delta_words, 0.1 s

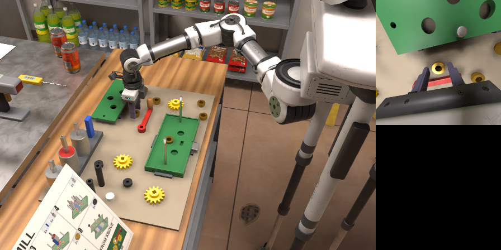R -174 902 1041, 0 100 0, 22 0 98, 44. Base. Camera 938, 2 68 73, 100 -3 0

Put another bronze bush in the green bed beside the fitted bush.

R left 1 down 5 tipaway 0 B500500500
